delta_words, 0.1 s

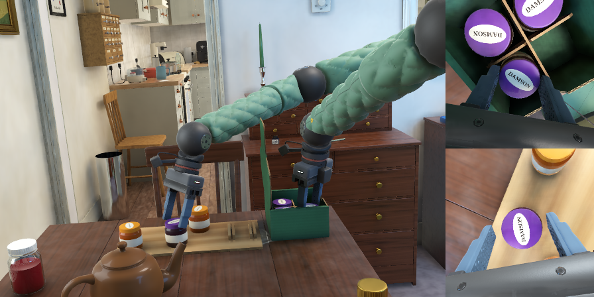R -151 443 1161, -29 93 -22, -59 1 80, 68. L 194 444 1208, -12 99 12, 70 0 71, 52. Base. Camera 519, -2 23 97, 100 7 0

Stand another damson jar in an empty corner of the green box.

R right 0 L down 2 close 9 B500500500
